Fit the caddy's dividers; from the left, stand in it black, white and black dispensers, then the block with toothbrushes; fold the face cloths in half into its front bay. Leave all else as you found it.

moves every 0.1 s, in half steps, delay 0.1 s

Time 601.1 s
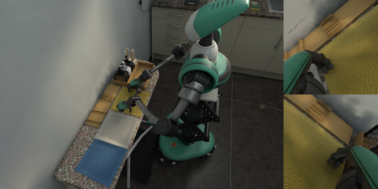C550 R477786499499600496404500527067t515506625i524587625m506587625r490540566l479539560e567728548 L460785451502600503593500463066t515494624i524412626m506413625r490460566l478461559e528715371

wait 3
L500502500
Lm501499500
hold
Rt500501500 L500502500
Lt500501500
Rm500500501
Li500501500
L500504500
Rt500503500i500498500m500498500 L500506500t500498500i500502500m500502500
Rt501508500i500495500m500496499r500501499l500500499 Lt500495500i500501500
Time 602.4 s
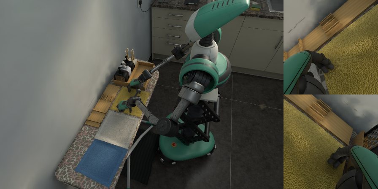C550 R477786499499600496404500527066t515506624i524587625m506587626r490540566l479539560e567728548 L460785451501600503593500463066t515494624i524413626m507413625r490460566l478461559e528715371

Rt501517499i499491500m500491499r500500497l500500497 L502506499t501486500i500506500m500507500r500499498l501500498
Rt501524497i499488499m500488498l501500497 Lt501477498i499510500m499511499r500500497
Rt501518498r500500497 L500506500t502477497i499511499m499512498l501499497
Rt500509499i500494500m500494500r500500498l501500498 Lt501485498i500509499m500510499r500500497
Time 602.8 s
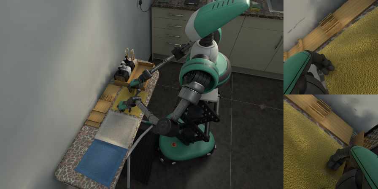C550 R477786499499600496404500527039t516523623i523577625m506578624r490540564l479539557e567728548 L460785451501600503593500463046t515480624i523419626m506420625r490460564l479461558e528715371

Rt500498501i500500501m500499501r500500499l500500499 Lt500494499i500508499m500507500r500500497l501500498
Rt499489502i501505501m500504501r500500502l500500502 Lt499501501r500500497l500500498
Rt499485501i501509500m500507501r500500502l500500502 Lt499502501i500504500r500500497l500500498
Rt499484501i501509500m500508501r500500502 Lt499503501l500500498
